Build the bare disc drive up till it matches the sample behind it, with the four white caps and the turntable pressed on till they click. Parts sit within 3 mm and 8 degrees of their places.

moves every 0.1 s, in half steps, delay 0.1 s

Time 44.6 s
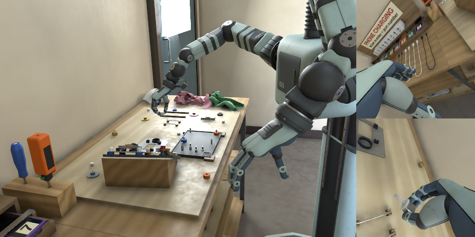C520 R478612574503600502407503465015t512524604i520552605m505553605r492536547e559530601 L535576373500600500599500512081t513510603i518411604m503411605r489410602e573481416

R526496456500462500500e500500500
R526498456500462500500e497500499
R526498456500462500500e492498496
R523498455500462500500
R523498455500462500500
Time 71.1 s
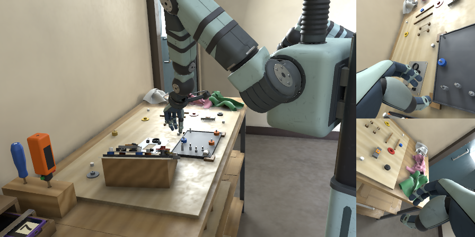C520 R600580588500600500426500567027t512519604i520560606m505559606r492534555e676547552 L489599499503600497554496416030t513482604i520439605m505440606r492467555e502493439

L400480456498474501500
L400484456498474501500e480510458
L401486458501474502500
L398488457501474502500
L400488456500474500500
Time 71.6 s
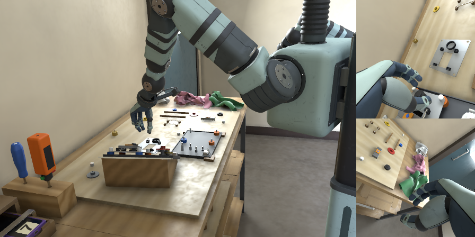C520 R600580588500600500426500567027t512519604i520560606m505559606r492534555e676547552 L462594488503600497573496432030t513482604i520439605m505440606r492467555e498495427

L400488456500472500500
L400488456498474501500
L400492456498474501500
L400500456500474500500
L404518457500474500500
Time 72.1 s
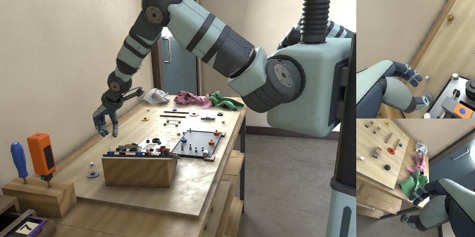C520 R600580588500600500426500567027t512519604i520560606m505559606r492534555e676547552 L434592477505600498588495452030t513482604i520439605m505440606r492467555e493500425

L407534458500474500500
L412548461501476502500
L416558462499478503500
L418562461498478501500
L422558466500478500500
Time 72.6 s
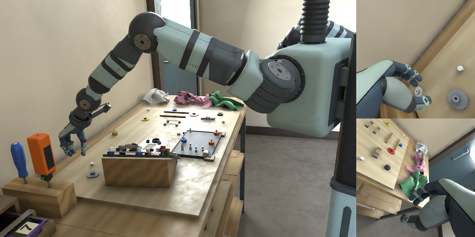C520 R600580588500600500426500567027t512519604i520560606m505559606r492534555e676547552 L410606466505600498596494472030t513482604i520439605m505440606r492467555e483517430

L433550469501482502500
L447540473501486502500
L462526481501488502500
L475518487501492502500
L488508495
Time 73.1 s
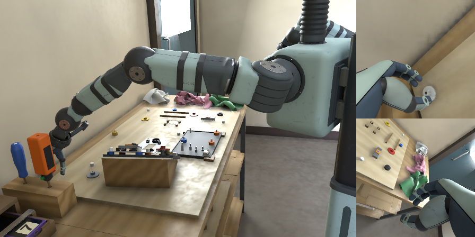C520 R599580588500600500426500567027t512519604i520560606m505559606r492534555e676547552 L397616460505600499599495485030t513482604i520439605m505440606r492467555e479534434

hold
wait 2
L501498497
hold
L503500495t500497500i500503500m500503500
L507502489i499501500m500502499
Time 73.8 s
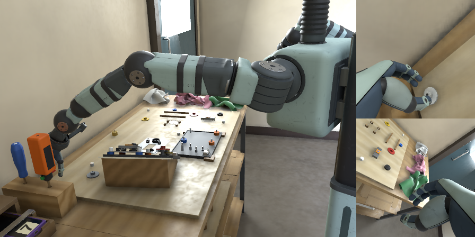C520 R600580588500600500426500567027t512519604i520560606m505559606r492534555e676547552 L396616460505600499599495485030t513482604i520439605m505440606r492467555e479534434

L506506487t500492499i499503500m500504499r500499498
L503512491t500499500i500502500m500501500r500499500
L503518495t500498500m500502500
L501520497t500502500m500500501r500500501
L502518499
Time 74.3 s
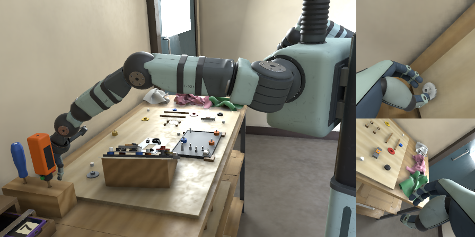C520 R600580588500600500426500567027t512519604i520560606m505559606r492534555e676547552 L397619459505600499599495485022t513477604i520443605m505443605r492466555e478536434

L502514499
L502508499
hold
hold
Lm500500499
